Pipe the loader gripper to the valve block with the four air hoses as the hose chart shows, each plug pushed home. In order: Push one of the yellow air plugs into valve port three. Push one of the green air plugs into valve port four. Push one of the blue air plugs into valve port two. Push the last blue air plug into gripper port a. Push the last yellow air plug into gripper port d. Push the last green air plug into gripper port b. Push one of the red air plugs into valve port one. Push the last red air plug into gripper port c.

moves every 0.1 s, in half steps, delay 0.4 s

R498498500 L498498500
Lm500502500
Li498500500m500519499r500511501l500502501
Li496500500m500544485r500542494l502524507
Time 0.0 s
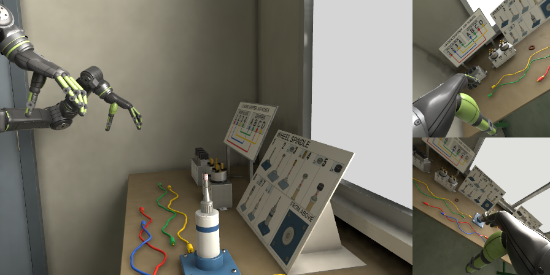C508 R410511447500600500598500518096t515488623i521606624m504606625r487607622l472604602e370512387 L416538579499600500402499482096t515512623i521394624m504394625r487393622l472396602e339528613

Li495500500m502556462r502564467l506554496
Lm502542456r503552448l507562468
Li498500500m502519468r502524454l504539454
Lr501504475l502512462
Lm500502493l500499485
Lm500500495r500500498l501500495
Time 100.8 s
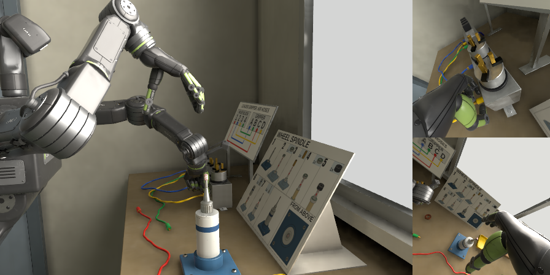C508 R478511446500600500598500520096t515488623i521606624m504606625r487607622l472604602e438512385 L494594535521598498525493404014t516473607i517433608m507456569r490458560l478460555e436519557

L461480480501534498500r500500502l500500501
L466492469501536498500r500499502
L470500462501538498500
L472502460501538498500
L471502458501538498500
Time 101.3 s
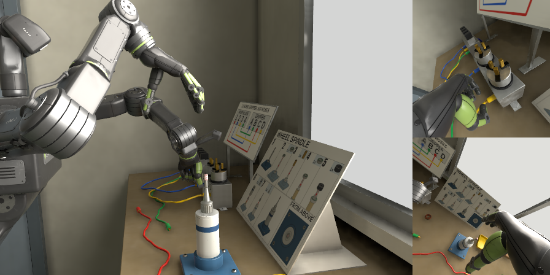C508 R477511446500600500598500520096t515488623i521606624m504606625r487607622l472604602e438512385 L488585533522598496511493401013t517473607i517434608m507457574r490460565l479461559e434512563

L471502458501538498500
L473502459501538498500
L473502459500538497500
L471502458500538497500
L472502456501538498500
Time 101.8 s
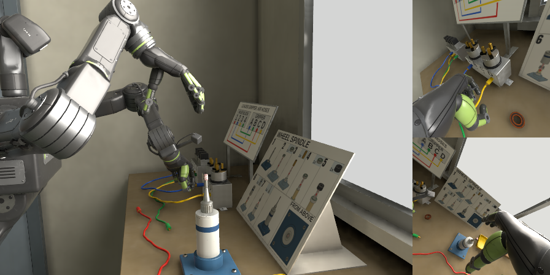C508 R478511446500600500598500520096t515488623i521606624m504606625r487607622l472604602e438512385 L481586522521597489476495403013t517473607i517434608m507457574r490460566l479461559e433508565

L474502457501538498500
L473502459501538498500
L473502459500538497500
L473504459500538497500
L475510463502538497500
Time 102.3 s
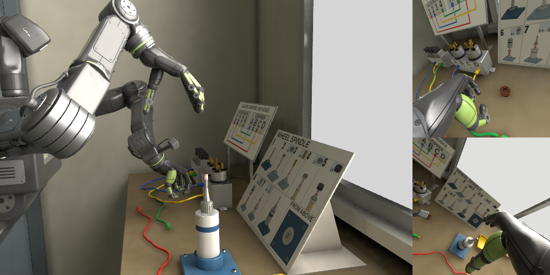C508 R478511446500600500598500520096t515488623i521606624m504606625r487607622l472604602e438512385 L474587510517597484443496418013t517473607i517434608m507457574r490460566l479461559e433506563

L479518468502536497500e504516501
L481530472501538498500e505536506
L486536478500536497500e504536508
L489532485498530499500e502528511
L491522491500522500500e501528513
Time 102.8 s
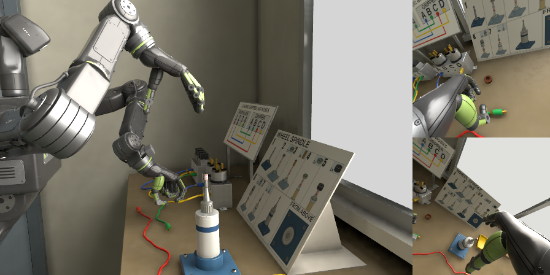C508 R477511446500600500598500520096t515488623i521606624m504606625r487607622l472604602e439512385 L467589499513597480418499443013t517473607i517434608m507457574r490460566l479461559e433505561

L495512497
L497502498498502499500
hold
hold
L498508503500502500500
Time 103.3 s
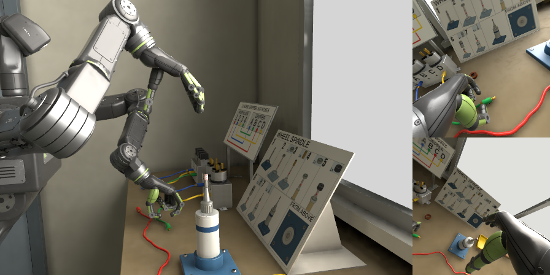C508 R478511446500600500598500520096t515488623i521606624m504606625r487607622l472604602e438512385 L464597494507597478406500467013t517473607i517434608m507457574r490460566l479461559e434513563

L496518502
L497526500
L498528499e502536497
L497526500e501544508
L498518503e499532509
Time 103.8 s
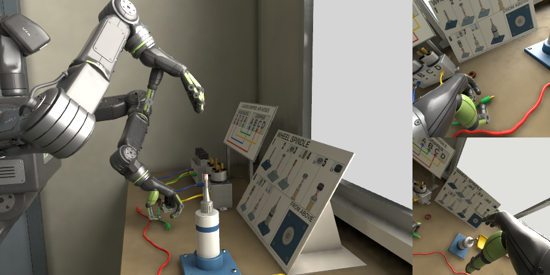C508 R477511446500600500598500520096t515488623i521606624m504606625r487607622l472604602e438512385 L464599493508597477405500468013t517473607i517434608m507457574r490460566l479461559e434515564

L498508503e499518502
Le500506500
hold
hold
hold
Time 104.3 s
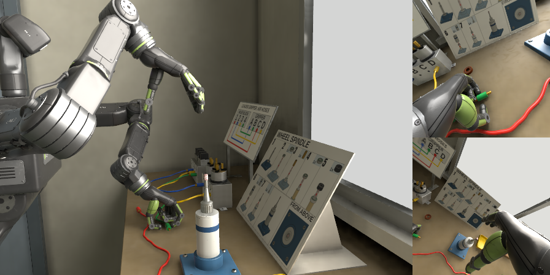C508 R478511446500600500598500520096t515488623i521606624m504606625r487607622l472604602e439512385 L464605493507597477405500468013t518473606i517434608m507457574r490460566l479461559e434523564

Lt500495500i501505500
hold
hold
Li500505500
Li500505500
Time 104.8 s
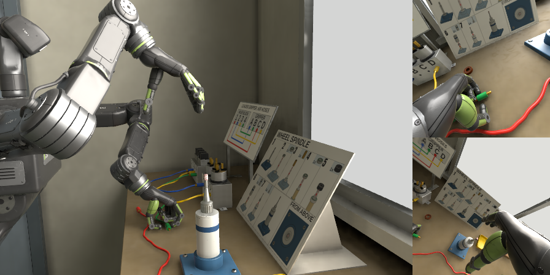C508 R477511446500600500598500520096t515488623i521606624m504606625r487607622l472604602e439512385 L464605493507597477405500468012t518473606i517434608m507457574r490460566l479461559e434523564

Lt499498500i500505500
Lt500501500i500501500
Lt500497498i501503498m500500499r500500498l500499499
Lt501492496i502507495m500500497r500500497l501499498
Lt501489495i502510494l501500497
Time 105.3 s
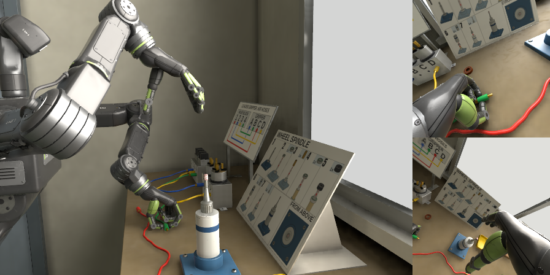C508 R478511446500600500598500520096t515488623i521606624m504606625r487607622l472604602e439512385 L464605493508597477405500468004t518468606i518441608m507457574r490460566l479461559e434523564

L499496502t501491496m500500497r500500497l501500497
L502474504t501494498i501507498m500500497r500500497
L507450510501494498500t500497499i500504499m500500497l500500498
L522434528503482500500m500500497r499500497l500500498
L538428544503472500500m500500497l500500498
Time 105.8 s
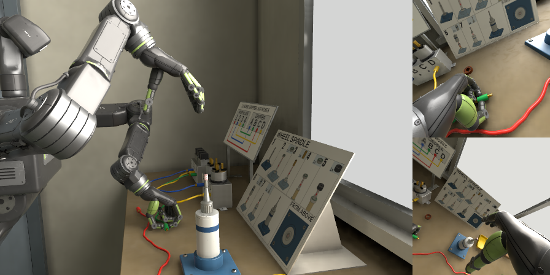C508 R478511446500600500598500520096t515488623i521606624m504606625r487607622l472604602e439512385 L464605493508597477405500468001t518466605i519443606m507456571r491460564l479461557e434524564

L544428553503466500500m500500497r500500497l500499498
L542436554503466500500
L530452551503466500500m500500497r500499498l500499498
L519470550503464500500
L510484549506462499500
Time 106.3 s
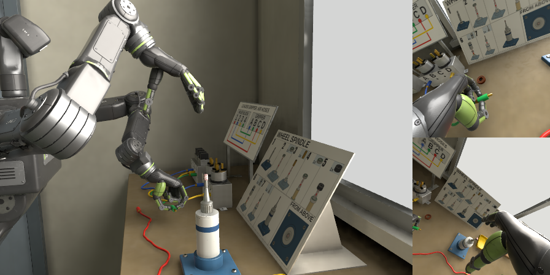C508 R477511446500600500598500520096t515488623i521606624m504606625r487607622l472604602e439512385 L471591500511597480411501454002t518466606i518442608m507456567r490460560l479461553e433515567

L504494549506462499500m500499499r500499499l500499499
L501498547503462500500
L500498549503462500500
L500498549506462499500r499499499
L501500547506462499500
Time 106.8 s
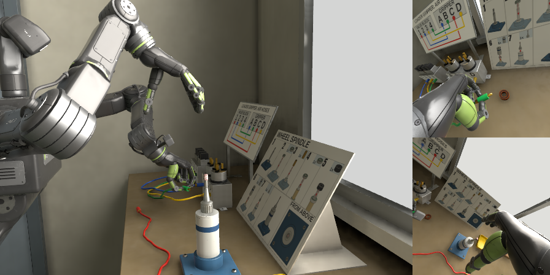C508 R478511446500600500598500520096t515488623i521606624m504606625r487607622l472604602e439512385 L478582514517598488431503427002t518466606i518442608m507456563r490459557l478459551e431509570

L502500546503462500500
L501498547503462500500
L500500549503462500500
L498504548504462501500
L498510548504462501500
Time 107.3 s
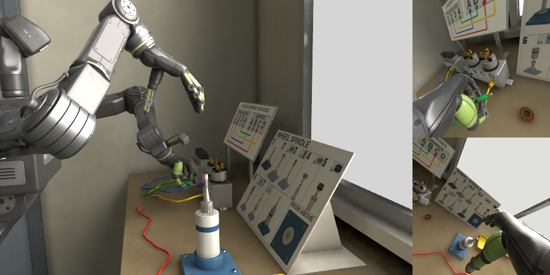C508 R478511446500600500598500520096t515488623i521606624m504606625r487607622l472604602e439512385 L478582527521598498461506408002t518466606i518442608m507455563r490458556l478459551e432511570

L497512547504462498500
L497512547504464498500
L497514547504464501500
L501522550503468500500
L507534549503476500500
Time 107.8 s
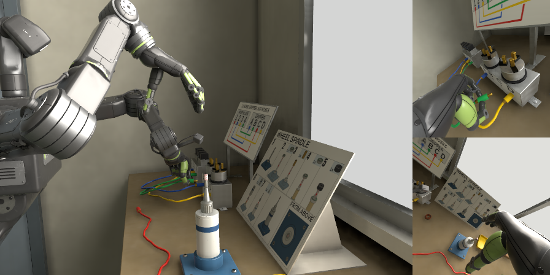C508 R478511446500600500598500520096t515488623i521606624m504606625r487607622l472604602e439512385 L479584540520598509496509401002t518466606i518442608m507455563r490458556l478459551e432514571

L514538539503488500500
L516536526500496500500
L509522511
L502506504i501505497r500499500
hold
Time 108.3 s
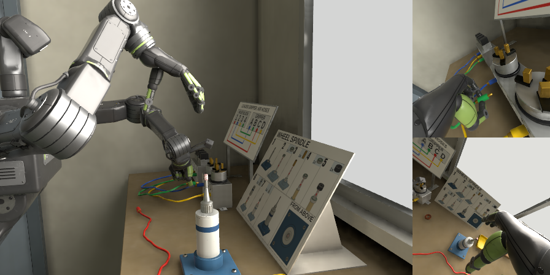C508 R478511446500600500598500520096t515488623i521606624m504606625r487607622l472604602e439512385 L480591553516597517524513404002t518466606i518442608m507455563r490458556l478459551e432519573

hold
hold
hold
hold
hold
hold
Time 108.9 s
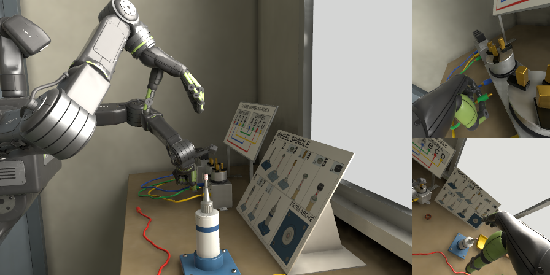C508 R477511446500600500598500520096t515488623i521606624m504606625r487607622l472604602e438512385 L482595555516597517524513404002t518466606i518442607m507455563r490457556l478459551e432522572

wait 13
L505500503500502497500
L513500506
L514500508500502497500
L511498505
L512498504
L514498505
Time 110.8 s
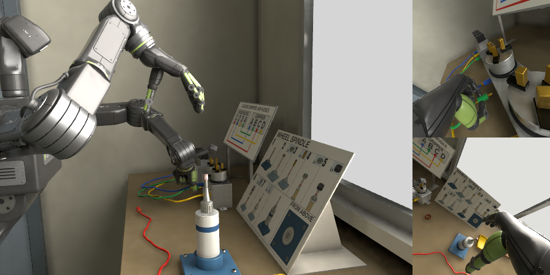C508 R478511446500600500598500520096t515488623i521606624m504606625r487607622l472604602e439512385 L483595555517597517524512404002t518466606i518442607m507455563r490457556l478459551e432522572

Lt500496498i501506497
Lt501495498i501507497
Lt502494497i502508496
Lt502493496i502509495
Lt502491495i502510494
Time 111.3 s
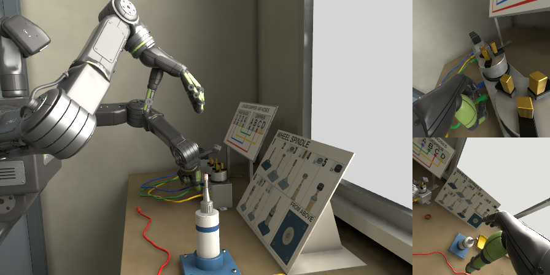C508 R477511446500600500598500520096t515488623i521606624m504606625r487607622l472604602e439512385 L486595556518597516523512403002t517466606i518442607m507455563r490457556l478459551e432523571

L492494501500500500500t502490495i502511494
L481494499t502489495i502512494
L475496497t501491496i501510495
L478498497t500495498i499507497r500500499
L484498498t501496498i500505497
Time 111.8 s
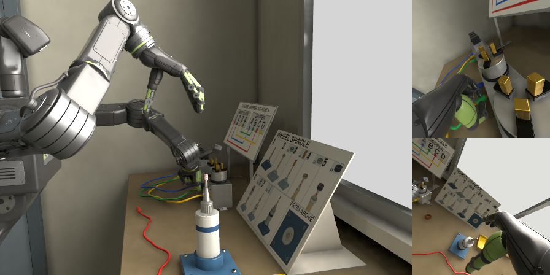C508 R477511446500600500598500520096t515488623i521606624m504606625r487607622l472604602e439512385 L487596556518597516523512403002t517466606i519442608m507455563r490457556l478459551e432523571

hold
hold
L499498502t500495498
hold
hold
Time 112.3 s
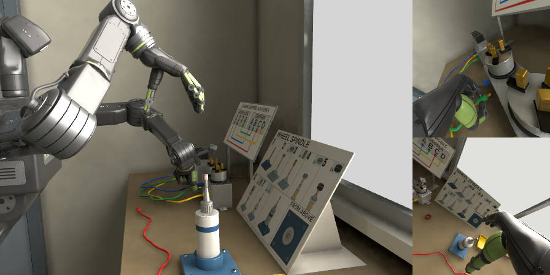C508 R477511446500600500598500520096t515488623i521606624m504606625r487607622l472604602e439512385 L483595555518597516523512403002t518466606i519443608m507455563r490457556l478459551e432522573

hold
hold
hold
hold
L499498502500500503500
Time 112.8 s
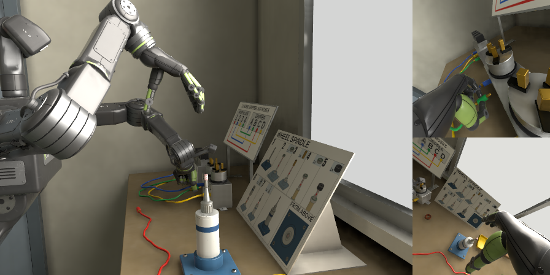C508 R478511446500600500598500520096t515488623i521606624m504606625r487607622l472604602e439512385 L483595555518597516523512403002t518466606i519443608m507455563r490457556l478459550e432522573

L503496502499500509500
L508496503496502517500
L510494502496502519500
L509494501496502519500
L508496503
L509498504
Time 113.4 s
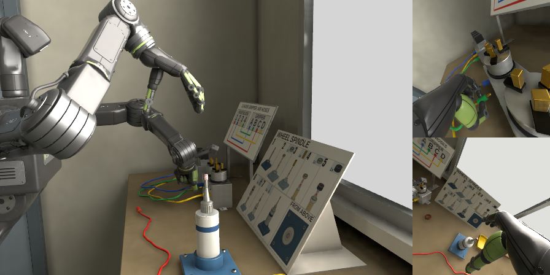C508 R477511446500600500598500520096t515488623i521606624m504606625r487607622l472604602e439512385 L483595555513598516522512403002t518466606i519443608m507455563r490457556l478459550e432522572

L513498506
L514498505
hold
L503496502i500506497
Lt502493497i501507496
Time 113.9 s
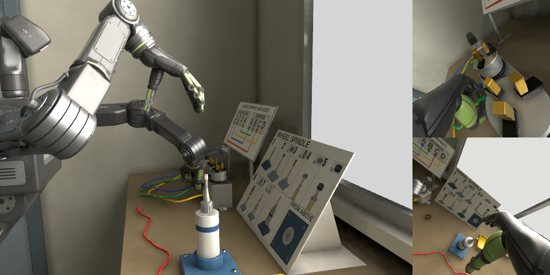C508 R478511446500600500598500520096t515488623i521606624m504606625r487607622l472604602e439512385 L486594556503599513520512403002t518466606i519443608m507455563r490457556l478459550e433523568

Lt502492496i501508495
Lt503491496i502509495
L502498504t502487493i502512492l500500501
L510498507t503480488i504518487m500500501r500500501
L519498508t503478486i503521484
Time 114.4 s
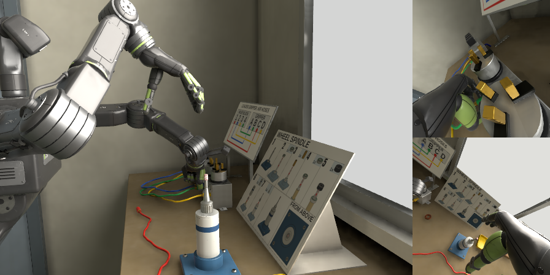C508 R477511446500600500598500520096t515488623i521606624m504606625r487607622l472604602e439512385 L487594556503599513520513403002t518466606i519443608m507455563r490457556l478459550e434523567

L525496506t504477486i502522484
L527496507t506477486r500500499
L527496507m500500499
L524496507t506478485
hold
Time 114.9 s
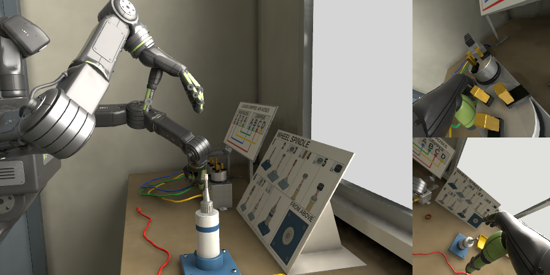C508 R477510446500600500598500520096t515488623i521606624m504606625r487607622l472604602e439512385 L489595557502599513520513403001t516465606i519443608m507455563r490457557l478459551e434524566

L517494507
L505494503
L493494503
L492494501
hold
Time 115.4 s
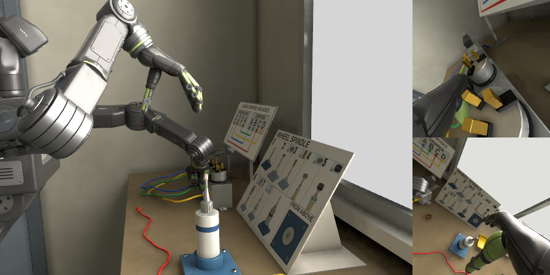C508 R477510446501600500598499520096t515488623i521606624m504606625r487607622l472604602e439512385 L491595557503599513520513403000t513464606i518443609m507455563r490457556l478459551e435525563

hold
hold
Lt504483490i504518488
L497496500499500502500t501494497i501507497
Lt500501500i500499500
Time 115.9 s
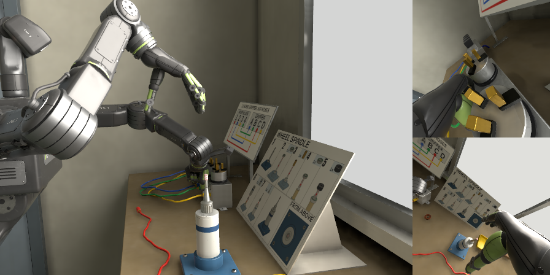C508 R478511446500600500598500520096t515488623i521606624m504606625r487607622l472604602e439512385 L490595557503599514520513403000t515464606i519443609m507455563r490457556l478459551e434524565

Lt500503500i500497500
Lt500505500i500495500
Lt501509500i499491499m500501505r500500503l500500501
Lt502506501i499493499m500502507r500501504l501502505
Lt502502500i499496499m500501509r500502507l500501504
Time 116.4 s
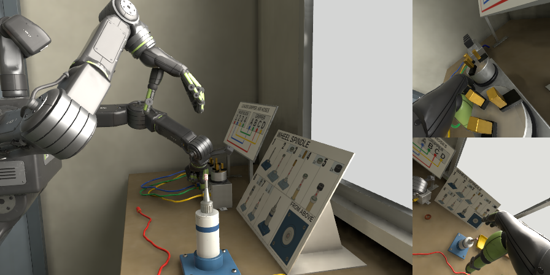C508 R478511446500600500598500520096t515488623i521606624m504606625r487607622l472604602e439512385 L490594557503599513520512403002t515466607i518442610m507455563r490457556l478459551e434524565

L496494502t502498500i500500499r500501504
L494474501m499499504r500499504l501502503
L488454499501498498500t501500500m499499503r500500502l501501503
L475452497501486498500r500500502l501501503
L463464493502474497500m500500501e501478498
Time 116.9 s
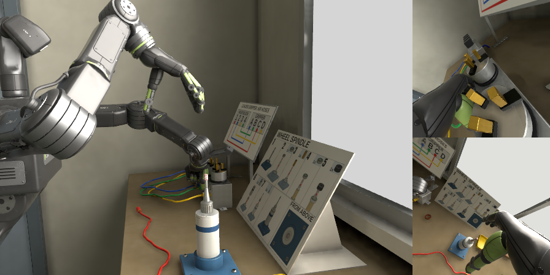C508 R478511446500600500598500520096t515488623i521606624m504606625r487607622l472604602e438512385 L490594557503599513520512403013t516473607i517433608m507457571r490459561l478460555e434524565

L458480487501466496500r500501501l500500501e503482492
L455492480501464496500r500501501e505486486
L452500478502462497500e504490483
L455500478503462495500r500500501e503486482
L455500478502462497500r500500501e503492485
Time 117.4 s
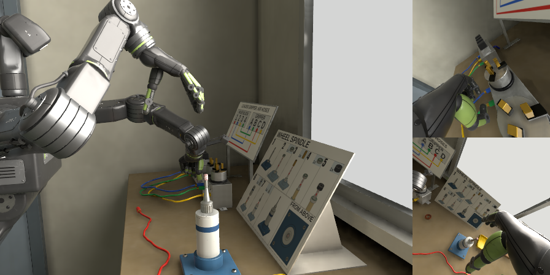C508 R477510446500600500598500520096t515488623i521606624m504606625r487607622l472604602e438512385 L485585555503599515533513406013t518473607i518434608m506456574r490459564l479461559e433518567

L454500475502464497500e501496491
L453502477502464497500e501498496
L455504478502462497500e500492493
L456502476501462496500e500492497
L456500476501464496500
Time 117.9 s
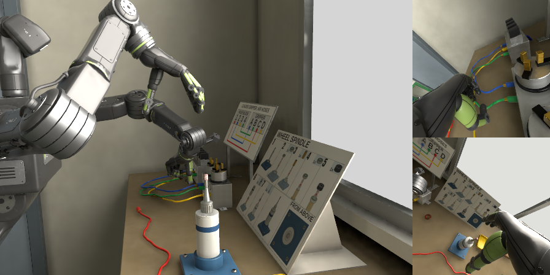C508 R477511446500600500598500520096t515488623i521606624m504606625r487607622l472604602e438512385 L473585549502598518564513424013t518473607i518434608m506456574r490460566l478461559e434514564

L455500478501464496500
L453502477502462497500
L455502478502462497500
L456502476501464496500
L456502476501464496500
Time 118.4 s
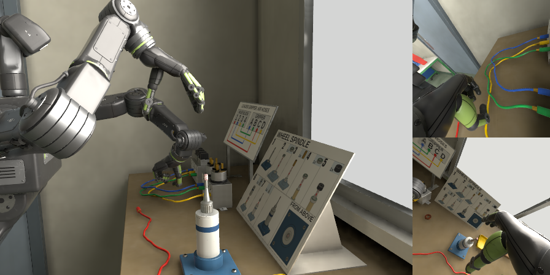C508 R478511446500600500598500520096t515488623i521606624m504606625r487607622l472604602e438512385 L461586542500598520586511450013t518473607i518434608m506456574r490460566l478461559e434512564

L455502478502462497500
L455502478502462497500
L455504478501462496500
L459510478501464496500
L465518483501464496500
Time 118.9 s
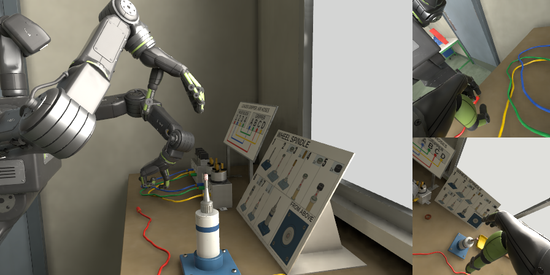C508 R478511446500600500598500520096t515488623i521606624m504606625r487607622l472604602e438512385 L449587535496597522598508483013t518473607i518434608m506456574r490460566l478461559e433513569

L470528486502462497500e492526526
L475536490502464497500e492530526
L481532492501470496500e494518515
L486522495501480496500e496508509
L490512498501490498500
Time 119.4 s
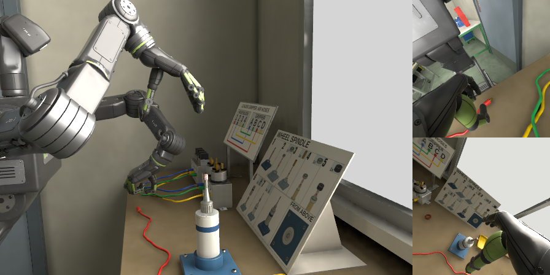C508 R477511446500600500598500520096t515488623i521606624m504606625r487607622l472604602e438512385 L439591530493597523598503517013t518473607i518434608m506456574r490460566l478461559e430514575

hold
L499500502
hold
hold
hold
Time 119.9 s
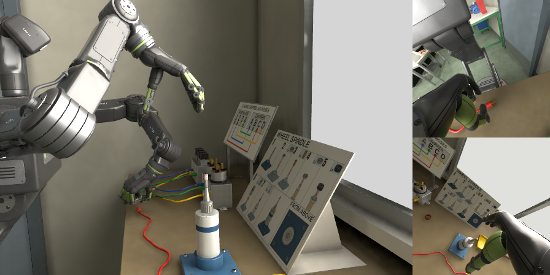C508 R477510446500600500598500520096t515488623i521606624m504606625r487607622l472604602e438512385 L435597528490597523593501537013t518473607i518434608m506456574r490460566l478461559e429518579

L500504503498498499500
L507510505
L511516505
L512520504501498498500
L508522503
L502522501
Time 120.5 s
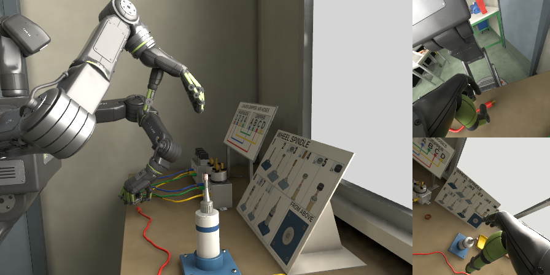C508 R478511446500600500598500520096t515488623i521606624m504606625r487607622l472604602e438512385 L435597528491597522593501537013t518473607i518434608m506456574r490460566l478461559e429519579

L497520500
L497514500
L499506502
hold
Lt499500500i499500500
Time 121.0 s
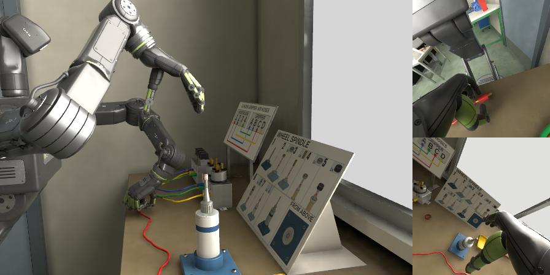C508 R478511446500600500598500520096t515488623i521606624m504606625r487607622l472604602e438512385 L438603528491597522592500538013t518473607i518434608m506456574r490460566l478461559e430523578

Li499499500
Lt499495500i500505500
Lt500495500
hold
Li500505500
Li501505500
Lt500499500
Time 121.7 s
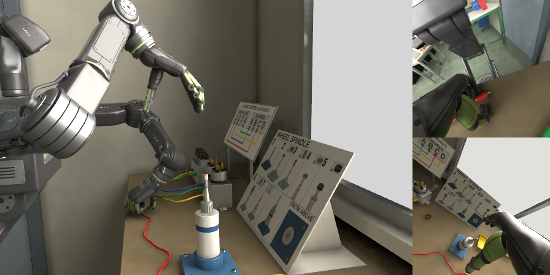C508 R478511446500600500598500520096t515488623i521606624m504606625r487607622l472604602e438512385 L438605528491597522592500538012t518472606i517434608m506456574r490460566l478461559e430524577

Lt500501500i500501500
Lt500497498i500503498m500500499r500500499
Lt501493496i501507496m500500497r500500497l501499498
Lt501489495i502510495
L499496502t501491496m500500497r500500497l501499497
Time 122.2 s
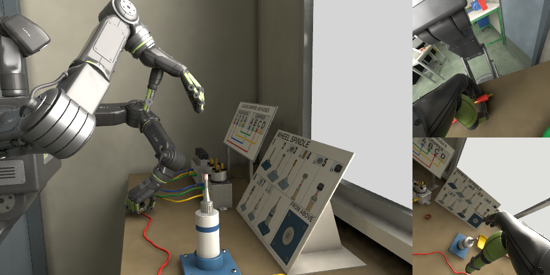C508 R477511446500600500598500520096t515488623i521606624m504606625r487607622l472604602e438512385 L438605528491597522592500538004t518468606i519441608m506457574r490460566l478461559e430524577

L501476506500502500500t500493498i501507497m500500497r500500497
L506454512498504499500t500496499i500504499m500500497l500500498
L524444532497512498500m500500497r500500497l500500498
L542446552497522498500m500500497l500500498
L552446561498526496500i501505497m500500497r500500497l500499498
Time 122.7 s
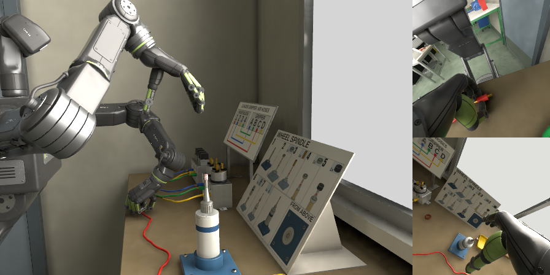C508 R478511446500600500598500520096t515488623i521606624m504606625r487607622l472604602e438512385 L438605528491597522592500538001t518466605i519443607m506456571r490460563l479460557e430524577

L554446562498526496500t501495497i501506496m500500497l500499498
L554446562498526496500t501494497i502507496m500500497r500499497l500499498
L549450562498526496500t501492496i502508495m500499498l500499498
L540458565498528496500t501491496i502509495
L529470567499530494500t501490495i501510494m500499499r499499499
